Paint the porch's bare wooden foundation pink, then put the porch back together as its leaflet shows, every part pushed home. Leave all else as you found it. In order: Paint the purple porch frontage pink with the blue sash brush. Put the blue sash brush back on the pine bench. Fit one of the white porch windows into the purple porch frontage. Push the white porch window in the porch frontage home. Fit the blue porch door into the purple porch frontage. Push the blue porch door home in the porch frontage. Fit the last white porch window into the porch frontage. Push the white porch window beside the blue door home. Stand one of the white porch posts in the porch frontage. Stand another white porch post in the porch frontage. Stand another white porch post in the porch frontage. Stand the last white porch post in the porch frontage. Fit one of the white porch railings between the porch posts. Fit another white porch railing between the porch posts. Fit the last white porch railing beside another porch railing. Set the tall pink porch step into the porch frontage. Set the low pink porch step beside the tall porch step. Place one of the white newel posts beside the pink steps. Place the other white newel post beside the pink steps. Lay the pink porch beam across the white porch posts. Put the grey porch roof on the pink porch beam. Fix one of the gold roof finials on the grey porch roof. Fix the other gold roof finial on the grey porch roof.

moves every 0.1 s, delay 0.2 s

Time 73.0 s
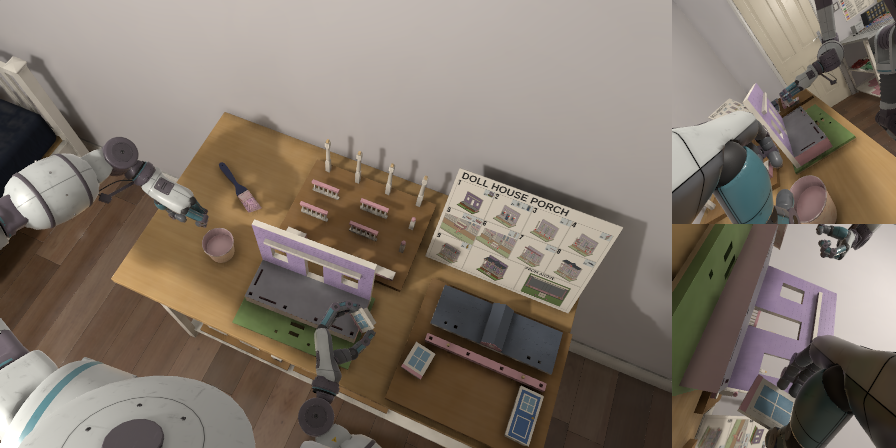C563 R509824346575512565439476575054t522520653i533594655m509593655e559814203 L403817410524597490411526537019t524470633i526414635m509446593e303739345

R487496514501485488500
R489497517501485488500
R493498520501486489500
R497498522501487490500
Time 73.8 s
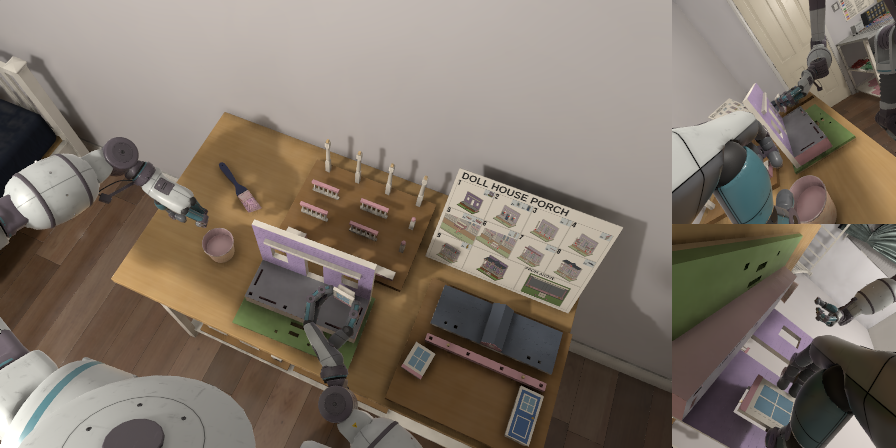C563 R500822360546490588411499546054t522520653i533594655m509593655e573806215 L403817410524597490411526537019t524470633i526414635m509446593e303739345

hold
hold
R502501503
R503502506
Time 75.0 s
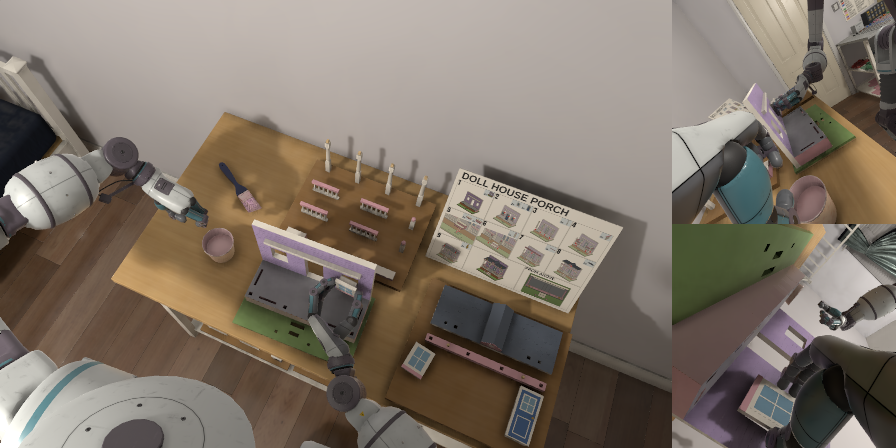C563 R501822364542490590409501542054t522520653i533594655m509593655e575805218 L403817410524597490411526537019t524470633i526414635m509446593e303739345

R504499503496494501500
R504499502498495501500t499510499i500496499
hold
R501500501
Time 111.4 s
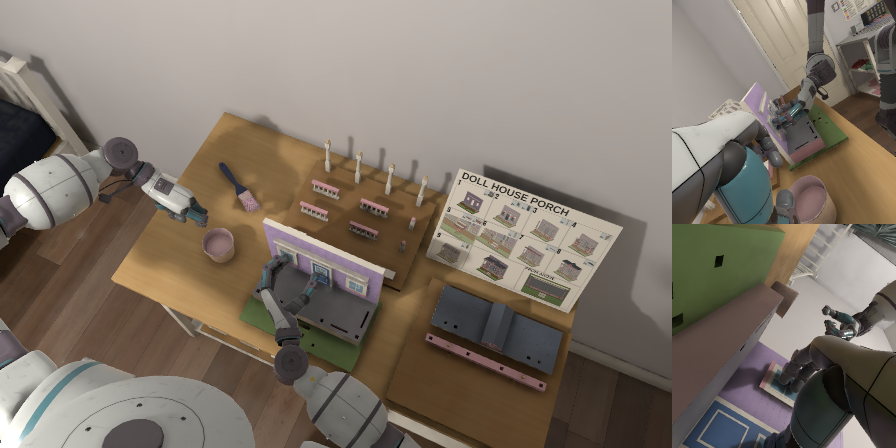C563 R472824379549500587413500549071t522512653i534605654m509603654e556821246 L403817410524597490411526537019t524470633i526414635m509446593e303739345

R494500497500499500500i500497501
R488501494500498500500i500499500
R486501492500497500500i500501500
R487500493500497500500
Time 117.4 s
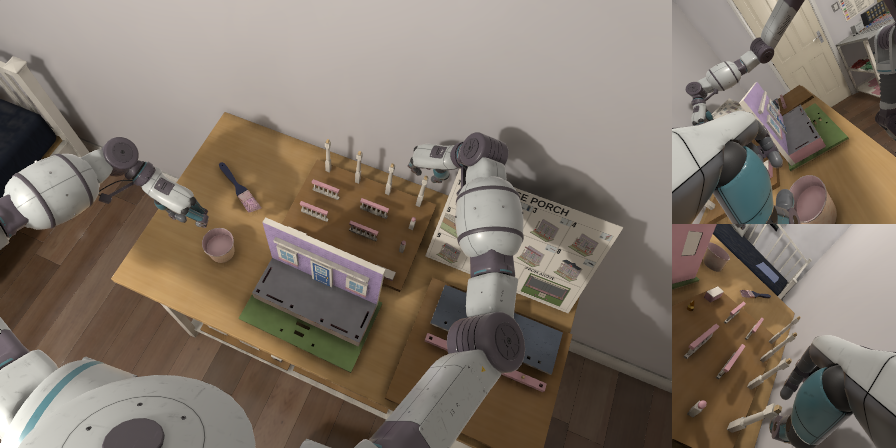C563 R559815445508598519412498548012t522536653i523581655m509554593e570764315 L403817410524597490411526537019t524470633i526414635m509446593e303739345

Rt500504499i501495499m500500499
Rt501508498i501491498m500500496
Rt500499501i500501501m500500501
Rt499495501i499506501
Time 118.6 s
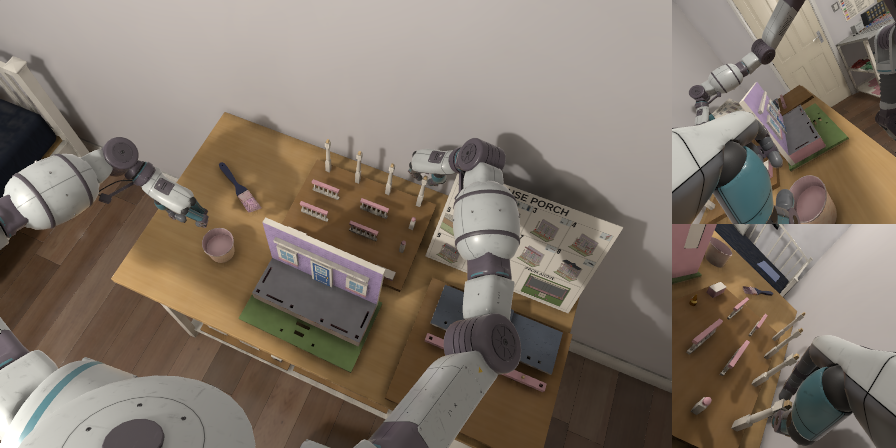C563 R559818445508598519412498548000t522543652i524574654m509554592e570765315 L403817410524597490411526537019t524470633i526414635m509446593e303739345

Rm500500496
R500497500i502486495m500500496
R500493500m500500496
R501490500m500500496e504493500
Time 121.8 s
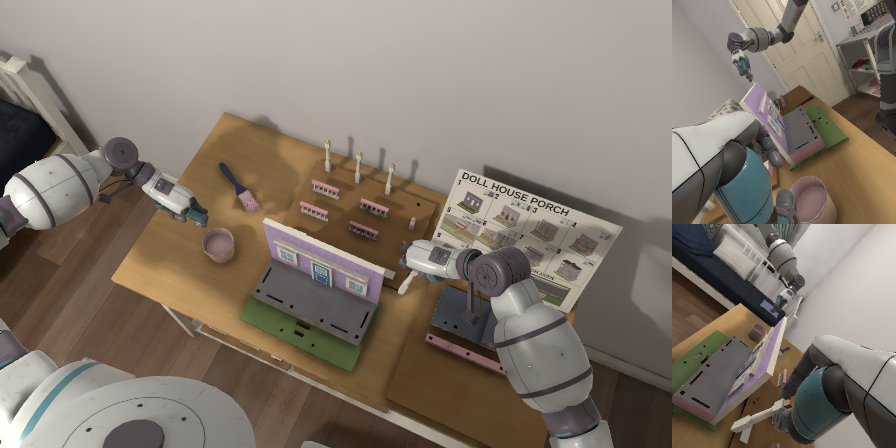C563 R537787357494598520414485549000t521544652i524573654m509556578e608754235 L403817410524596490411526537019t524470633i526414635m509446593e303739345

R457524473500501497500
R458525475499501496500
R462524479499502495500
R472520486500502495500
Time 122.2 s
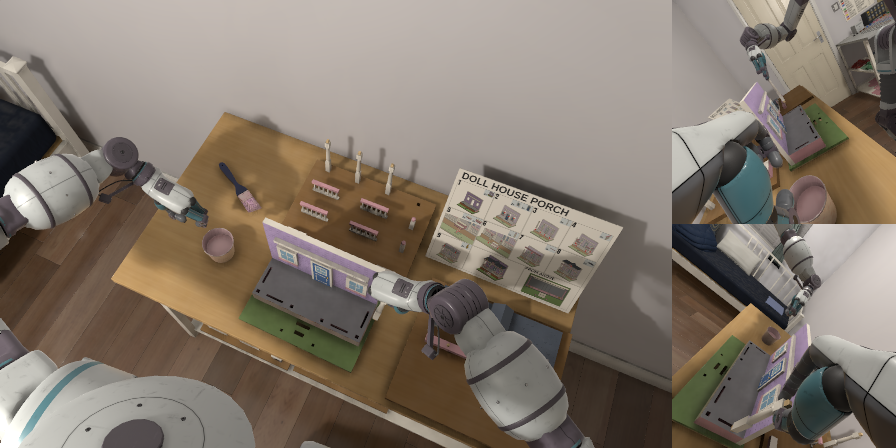C563 R521796347498598520414488550000t521544652i524573654m509556578e607757232 L403817410524597490411526537019t524470633i526414635m509446593e303739345

R483514492500501495500
R493507497
R498503499
R500501500500500500500
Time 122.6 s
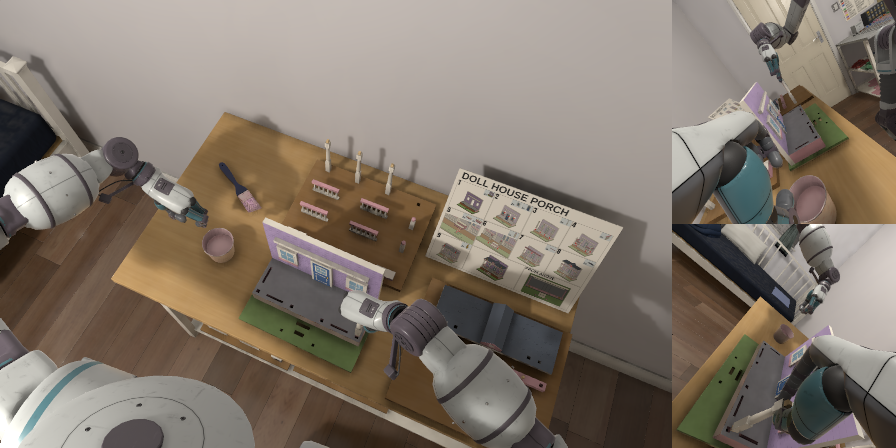C563 R510804341506598520415495552000t521544652i524573654m509556578e605763235 L403817410524597490411526537019t524470633i526414635m509446593e303739345

R500500500
hold
R500500500
R500503500
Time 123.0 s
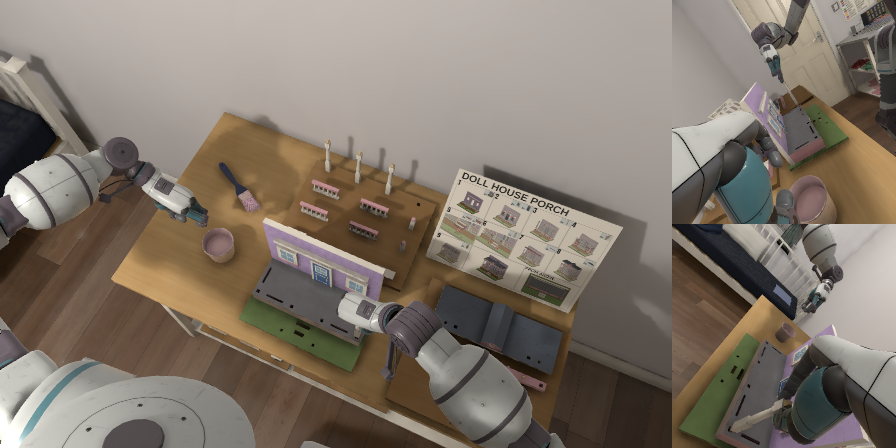C563 R510804341506598520415495552000t521544652i524573654m509556578e605763235 L403817410524597490411526537019t524470633i526414635m509446593e303739345

R500505500
R500505500t503516495
R500504501
R500504500
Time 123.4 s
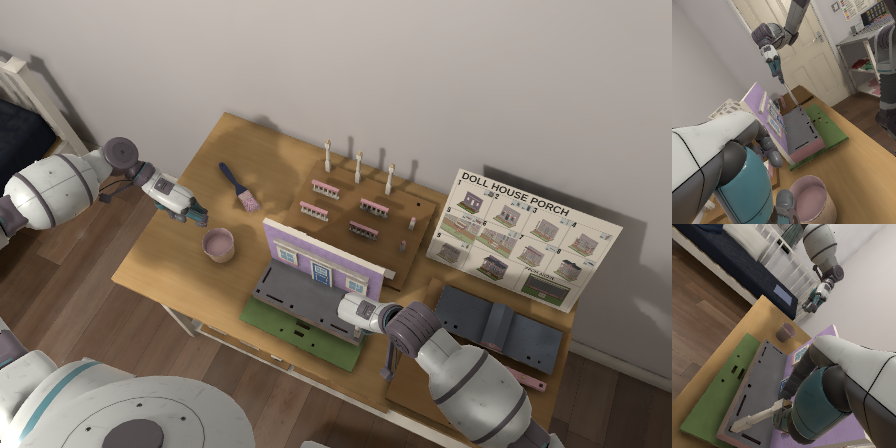C563 R510805341506598520415495552000t521544652i524573654m509556578e605763235 L403817410524597490411526537019t524470633i526414635m509446593e303739345

R500504500
R500503500
R500502500
R500501500
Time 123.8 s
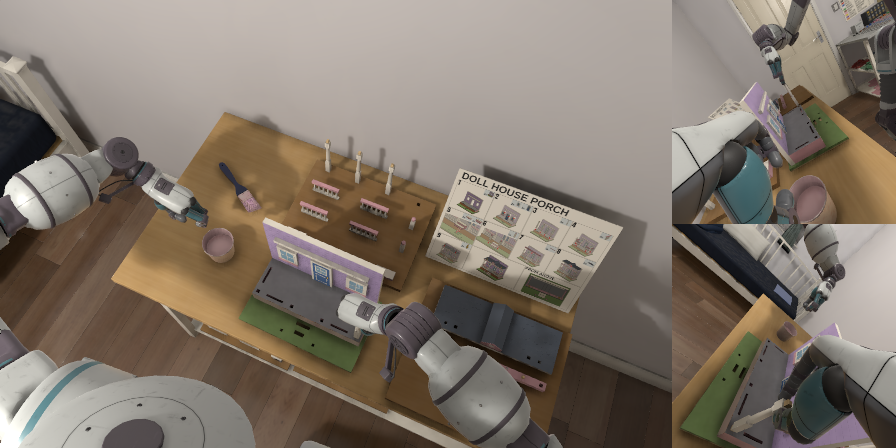C563 R510807341506598520415495552000t522544652i524573654m509556578e605764235 L403817410524597490411526537019t524470633i526414635m509446593e303739345

hold
hold
R500503500
R500506500
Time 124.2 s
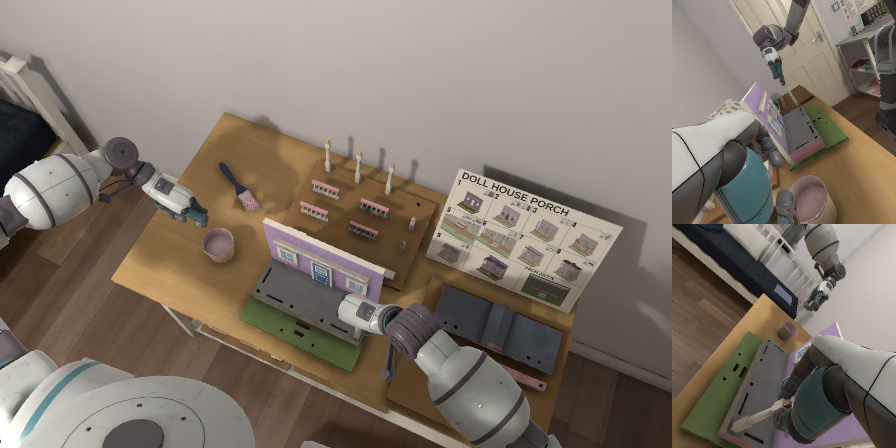C563 R510808341506598520415495552000t522544652i524573654m509556578e605764234 L403817410524597490411526537019t524470633i526414635m509446593e303739345

R500507500
R500505500t502512496i502489496
Rt501504499i501496499
Rt500499500i500501500
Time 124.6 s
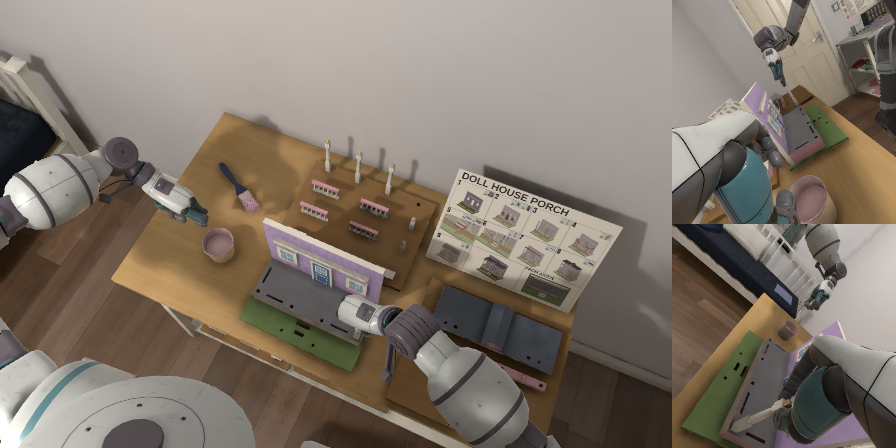C563 R510809341506598520415495552000t522544652i524573654m509556578e604765234 L403817410524597490411526537019t524470633i526414635m509446593e303739345

hold
Rt500499500
Ri500501500
Rt500497500i499503500
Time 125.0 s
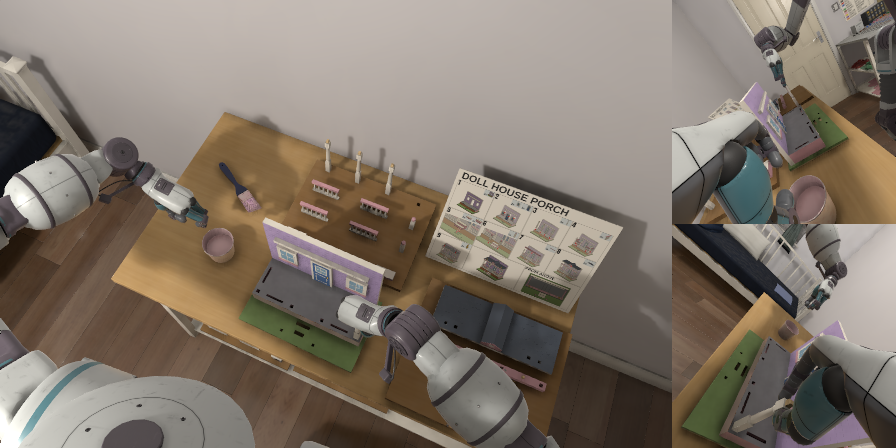C563 R510810341506598520415495552002t521542653i524575654m509556578e604765234 L403817410524597490411526537019t524470633i526414635m509446593e303739345

Rt500496500i499504500
Ri499502500m500500502
Rt501497500i500501500m500499506
Ri500501500
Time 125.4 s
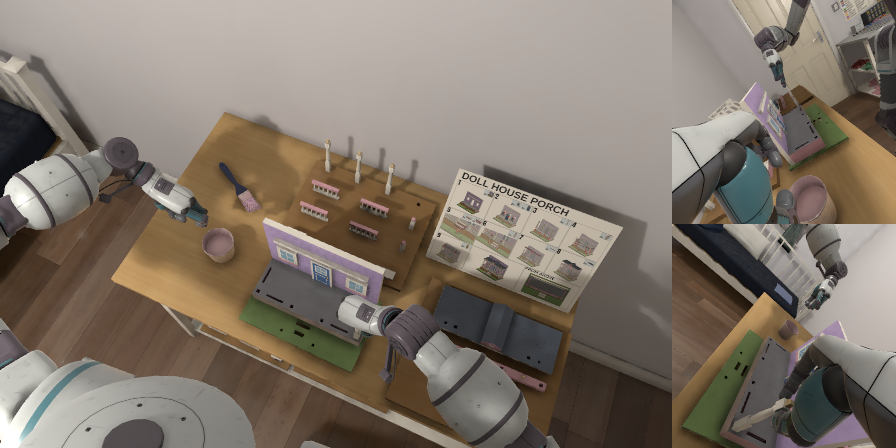C563 R510810341506598520415495552008t521539653i523578654m509556579e604765234 L403817410524597490411526537019t524470633i526414635m509446593e303739345

Rt500498500m500499509
Rm500500505
Rm499501505
Rt500499501i500501501m499500503
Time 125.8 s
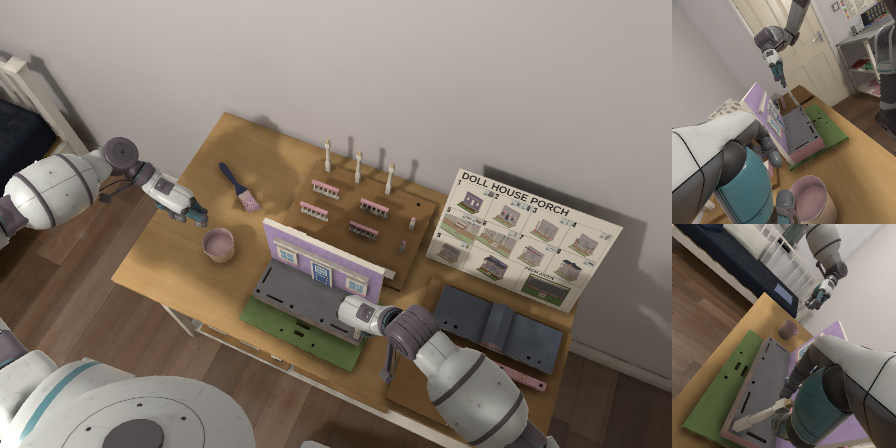C563 R510810341506598520415495552010t522537653i523579654m509554588e604765234 L403817410524597490411526537019t524470633i526414635m509446593e303739345

R500499500m500500503
R500493500m500500502
R500485500m500500502
R500480500
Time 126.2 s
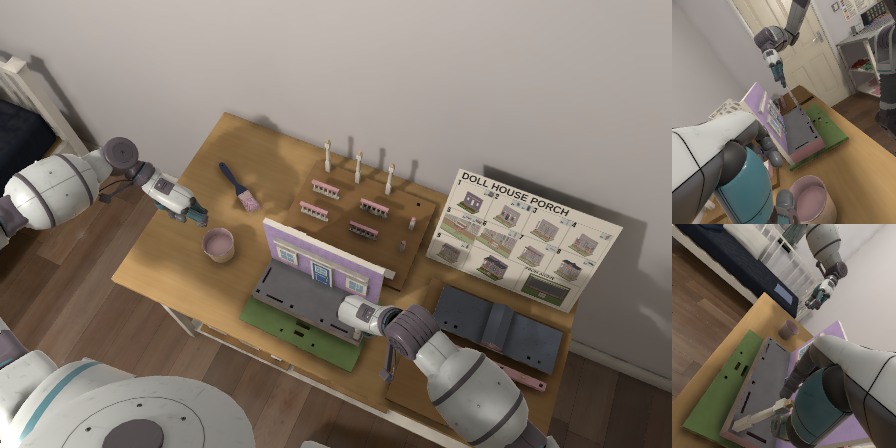C563 R510810341506598520415495552011t521536653i523581655m509554591e604764234 L403817410524597490411526537019t524470633i526414635m509446593e303739345

R501478502
R502473508498498501500
R501468517495495503500
R501467530495495503500
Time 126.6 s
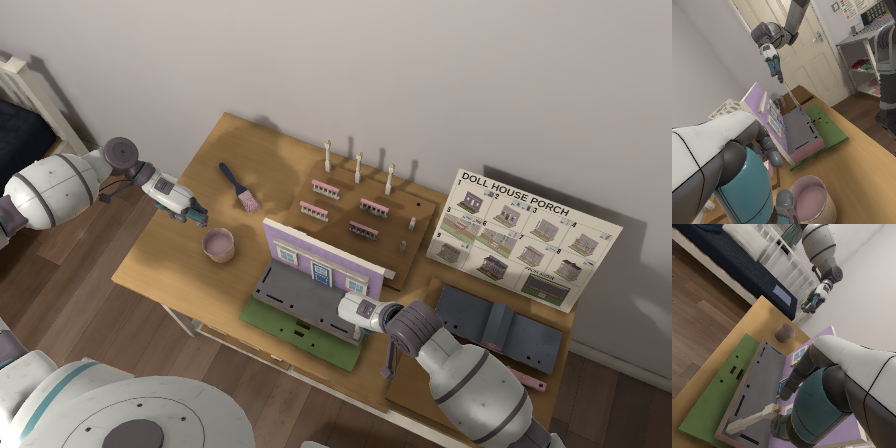C563 R511799342506598519414495551011t521536654i523581655m508554593e605762237 L403817410524597490411526537019t524470633i526414635m509446593e303739345

R500468541496495503500
R498472547496496502500t500496500i499504500e489505556
R496477550497497501500
R495482552498498501500
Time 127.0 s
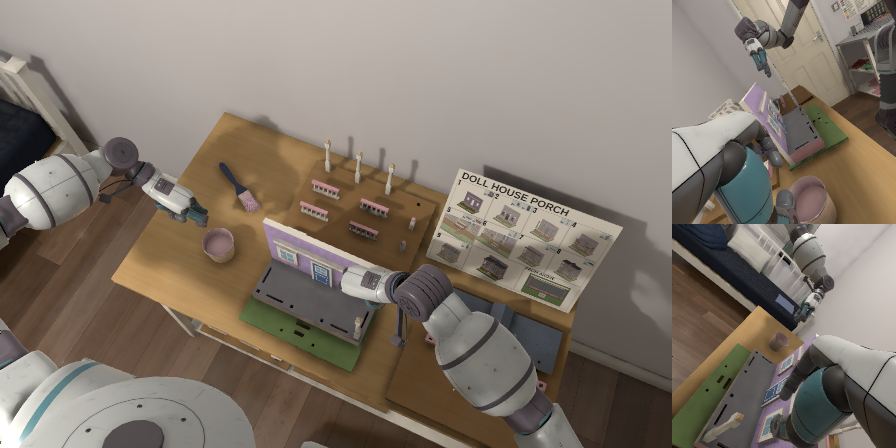C563 R511787355500599514411494545012t521536654i523581655m508554593e602764257 L403817410524597490411526537019t524470633i526414635m509446593e303739345

R495486553
R494490553500499500500
R494494553
R494498554
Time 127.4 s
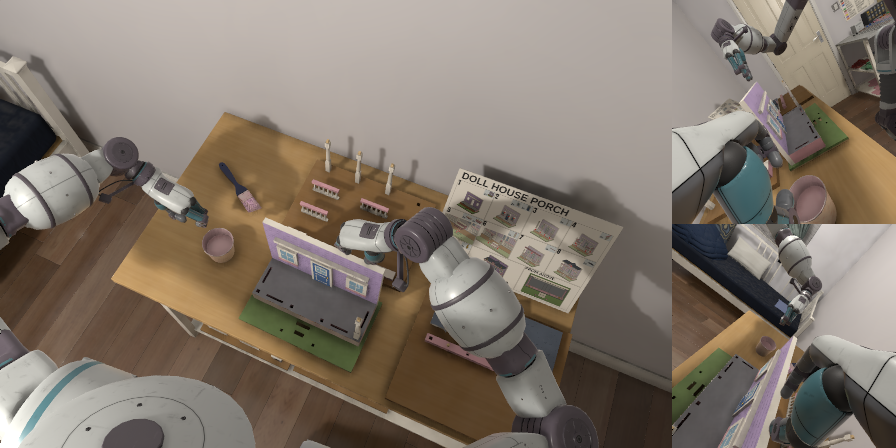C563 R508779380499599510410494543017t521532654i523584655m508554593e594765280 L403817410524597490411526537019t524470633i526414635m509446593e303739345

R495501555
R495504554501500500500
R496507554501500499500
R498511554e476495535
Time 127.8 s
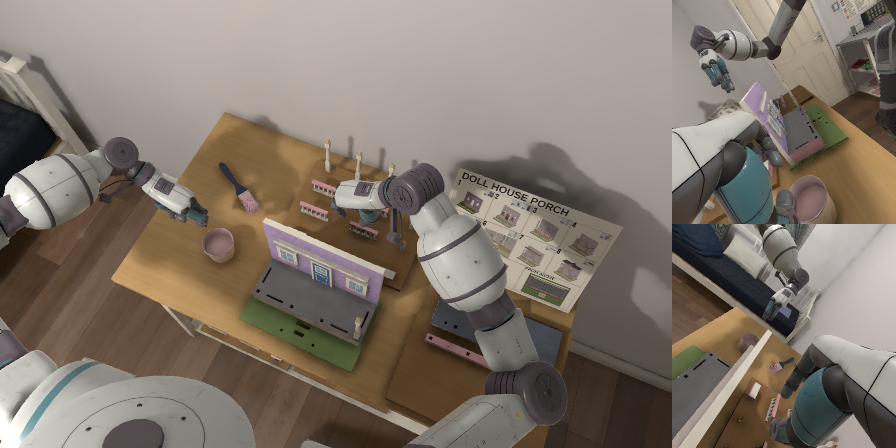C563 R506779404498600510409494542017t521532654i523584655m508554593e583765299 L403817410524597490411526537019t524470633i526414635m509446593e303739345

R499514553502501499500e476494532
R501516552503501498500
R502517552503501498500
R504521550503502498500
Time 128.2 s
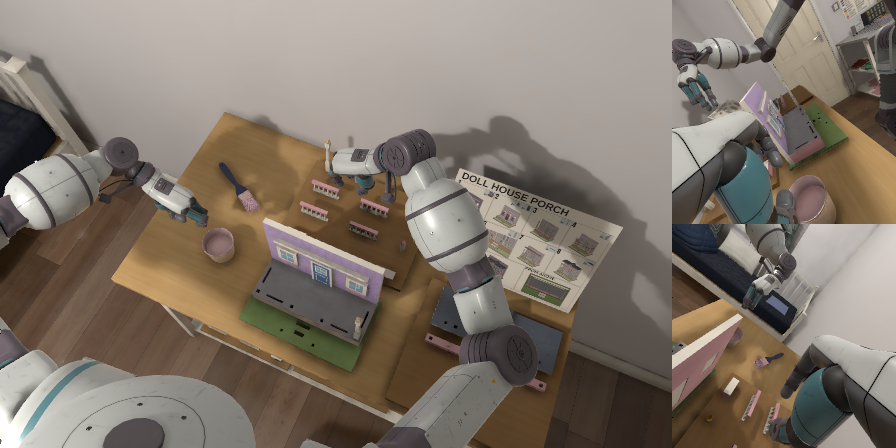C563 R505784424499600510409495542017t521532654i523584655m508554593e572763314 L403817410524597490411526537019t524470633i526414635m509446593e303739345

R506523550503502498500
R508524549504502498500
R510526547504502497500
R512527543504503496500
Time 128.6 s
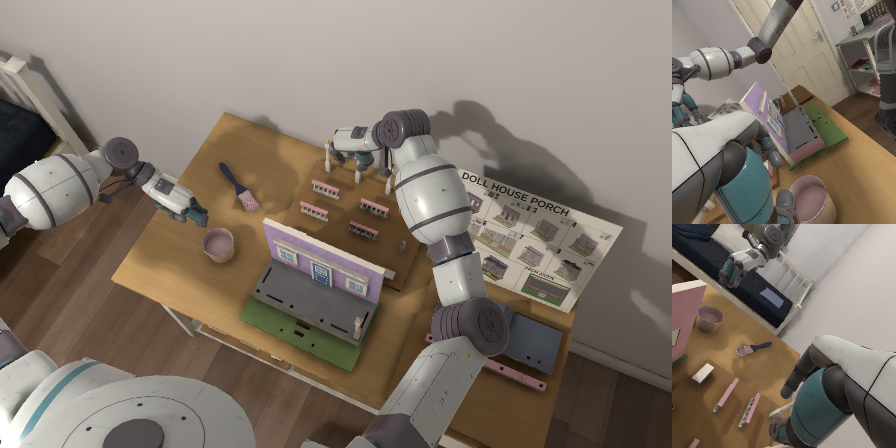C563 R507792446501599512410495543017t521532654i523584655m508554593e558760327 L403817410524597490411526537019t524470633i526414635m509446593e303739345

R513525538505503496500
R512521527505504496500
R509515515504504496500
R506507506
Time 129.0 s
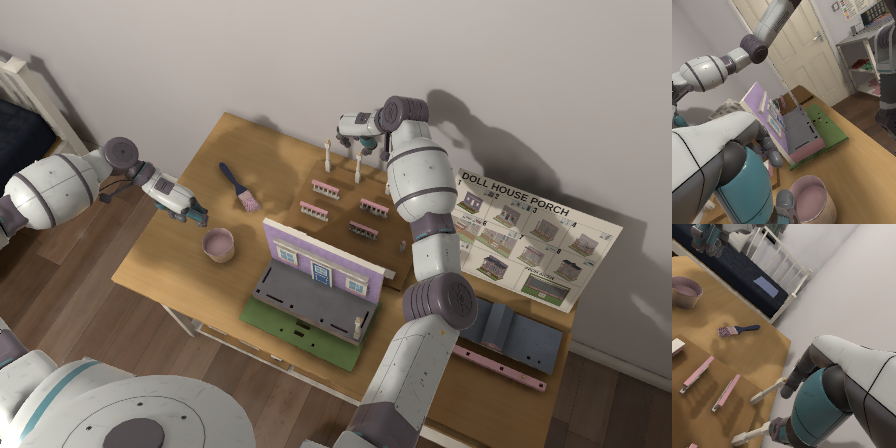C563 R511803463505599516411497546017t521532654i523584655m508554593e546757336 L403817410524597490411526537019t524470633i526414635m509446593e303739345

R503503502
hold
R500501500501500500500
hold
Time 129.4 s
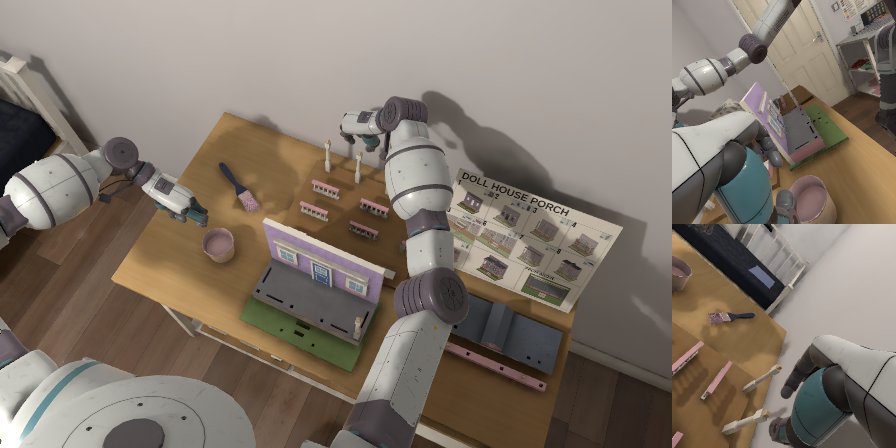C563 R513805466508598518412498548017t521532654i523584655m508554593e545757336 L403817410524597490411526537019t524470633i526414635m509446593e303739345

hold
R501508500e501500499
R501517500t500504500i500496500
R500524500t500505499i500495499
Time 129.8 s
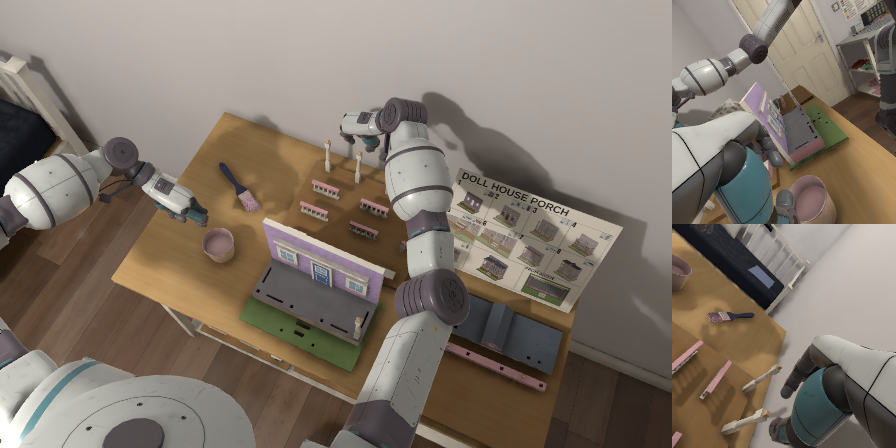C563 R513806466508598519412498548017t521532654i523584655m508554593e546758336 L403817410524597490411526537019t524470633i526414635m509446593e303739345

R499525500t501510498i502490498m500500497
R500521500t500502500i500499500m500501500
R500515500m500500501
R500507500
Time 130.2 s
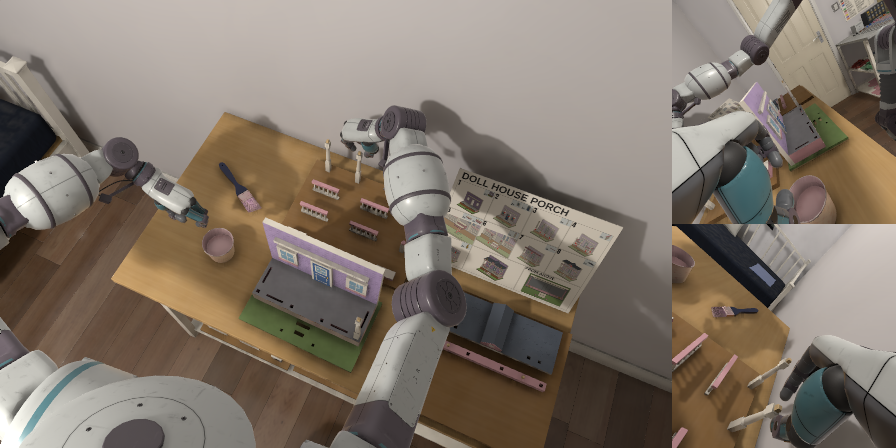C563 R513816466508598519412498548006t522539653i524577654m508554591e543762335 L403817410524597490411526537019t524470633i526414635m509446593e303739345

hold
R500500500t500499500
R500501500t500504500i501496500
Rt500506500i501494500
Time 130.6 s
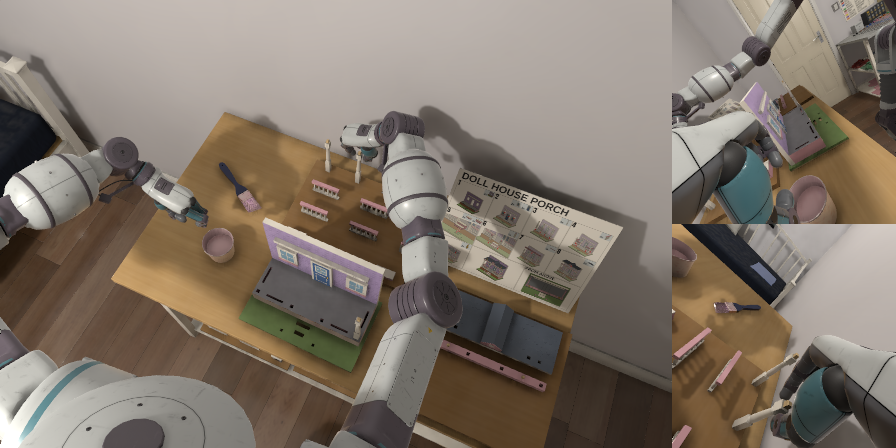C563 R513818466508598519412498548010t522537653i523580655m508554593e543762335 L403817410524597490411526537019t524470633i526414635m509446593e303739345

Ri501494500
Rt500505500i501494500
Rt500502500i500496500
Rt500506498i501493498m500500499
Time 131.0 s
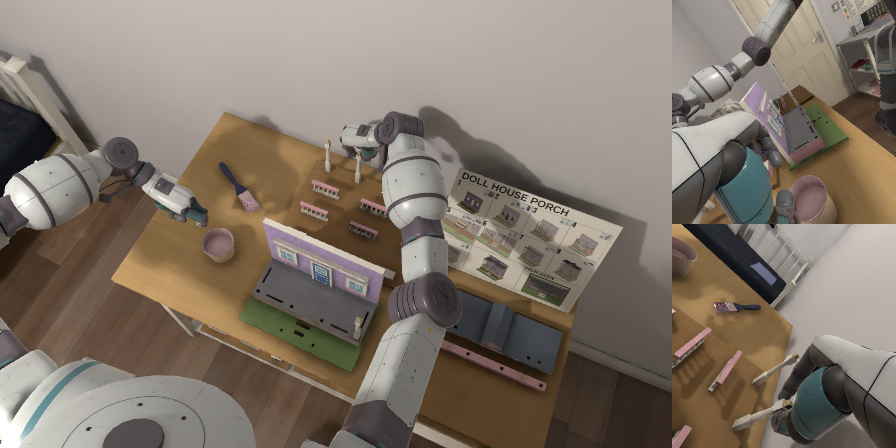C563 R513818466508598519412498548002t522542654i524574656m508554593e543762335 L403817410524597490411526537019t524470633i526414635m509446593e303739345

Rt501514495i502487495m500499496
Rt502519493i503482493
R500498500m500500496
R500494500t502519494i503482493m500500496
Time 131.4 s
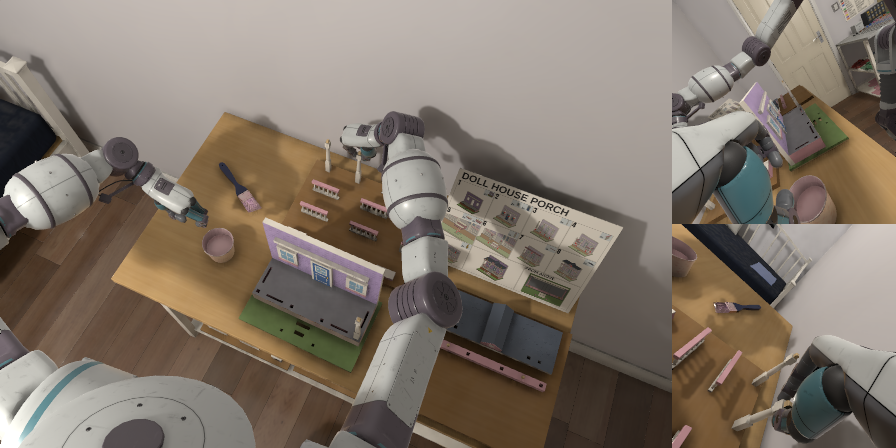C563 R513818466508598519412498548000t522544653i524572655m509554590e543762335 L403817410524597490411526537019t524470633i526414635m509446593e303739345

R500491500t502518494m500500496
R500490500m500500496
R500489500
R500488500m500500496
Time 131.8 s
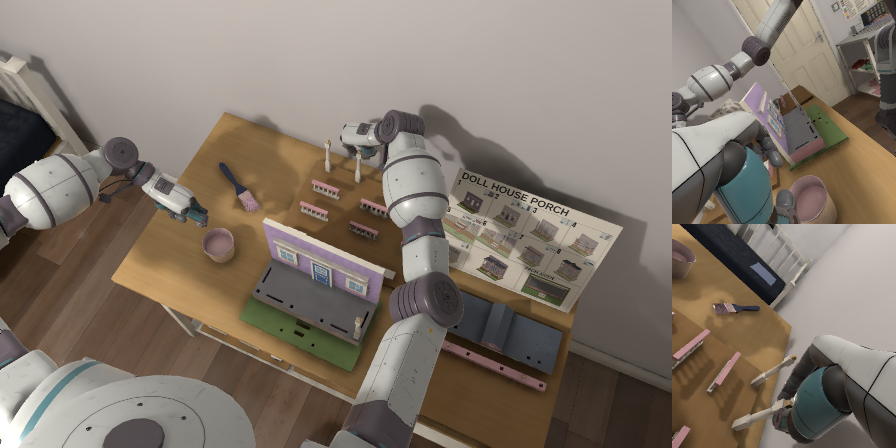C563 R513816466508598519412498548000t521544653i524572655m509554585e543761335 L403817410524597490411526537019t524470633i526414635m509446593e303739345

R500490500
R500495500m500500497
Rm500501498
hold
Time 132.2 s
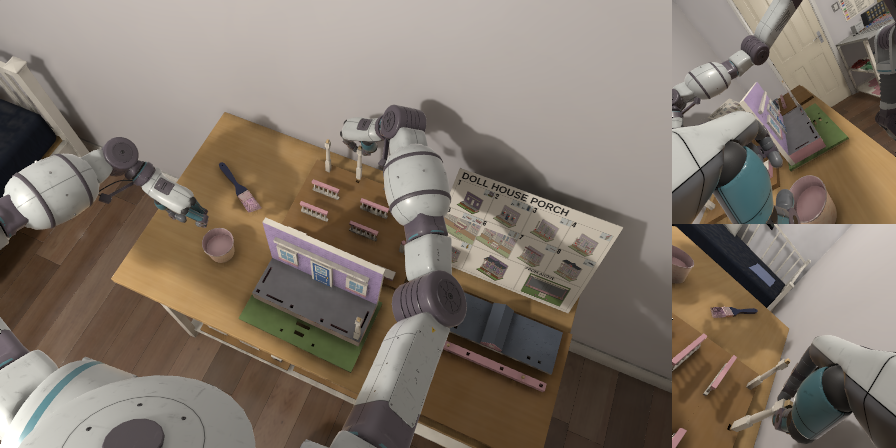C563 R513811466508598519412498548000t521544653i524572655m509554581e544760335 L403817410524597490411526537019t524470633i526414635m509446593e303739345

Rm500502498
R499496497
R497488493498500501500
R494479486497501502500
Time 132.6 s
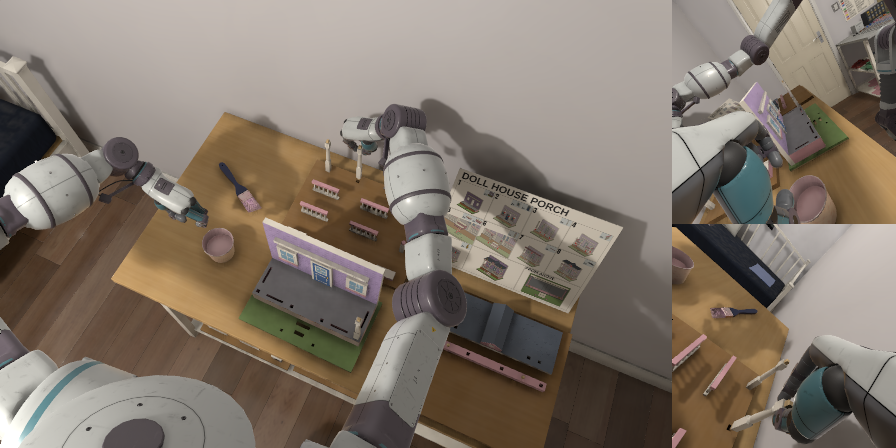C563 R513811466508598519412498548000t521544653i524572655m509556579e545760335 L403817410524597490411526537019t524470633i526414635m509446593e303739345

R490469477496501503500e523497489
R487464469496501503500e527497485
R486460466496501503500e526497485
R485460464495501503500e524496486
